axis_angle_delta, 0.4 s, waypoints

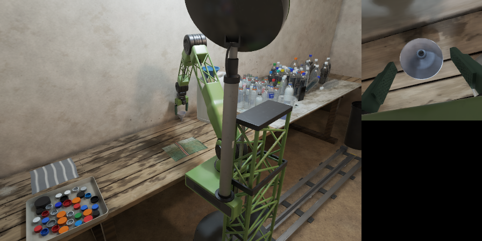R 836 -322 790, 16 -8 -98, -8 -99 6, 102. Base. Camera -536 836 1569, 69 -58 -43, -65 -75 -4

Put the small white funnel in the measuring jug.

position: 0.2 -0.1 -1.1; rotation: -0.41 -0.91 0.02 0.2
base: 0.0 0.0 0.0
